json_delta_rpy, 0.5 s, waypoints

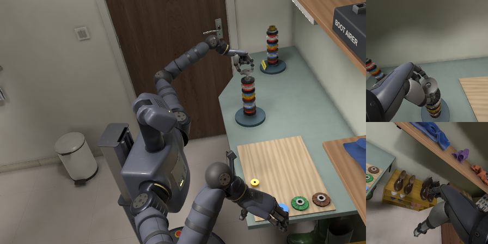R 460 -280 387, 0 0 -100, 100 0 0, 96, tips 15 -12 123, 21 106 124, 4 106 125, -13 107 122, -28 104 102. L 338 647 315, 34 -36 -87, -84 -53 -11, 28, tips 15 -19 124, 15 -79 125, 6 -45 63, -10 -43 56, -22 -42 51. Camera 511 -873 1256, -28 73 -62, 96 21 -18

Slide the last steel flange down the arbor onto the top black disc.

{"right": {"position": {"x": -0.4, "y": -0.5, "z": 0.2}}, "left": {"position": {"x": -1.9, "y": -2.1, "z": -6.7}, "rotation": {"roll": 3.0, "pitch": -1.7, "yaw": 0.0}, "grip": 0.13, "thumb": {"thumb_x": -1.0, "thumb_y": -10.0, "thumb_z": -2.0}, "index": {"index_x": 0.6, "index_y": 9.5, "index_z": -1.2}, "middle": {"middle_x": 0.0, "middle_y": 0.0, "middle_z": 0.6}, "ring": {"ring_x": -0.5, "ring_y": 0.5, "ring_z": 0.0}, "little": {"little_x": 0.6, "little_y": 0.7, "little_z": 0.0}}}
